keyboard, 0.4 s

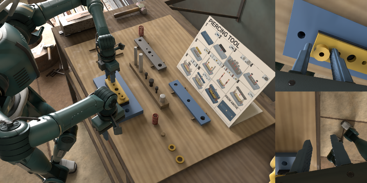R -106 921 578, 1 100 0, -76 0 -65, 35. L -133 977 919, 0 100 0, 57 0 -82, 35. Base. Camera 1065, 0 76 65, 100 1 0

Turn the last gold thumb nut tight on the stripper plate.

L> k1 q35
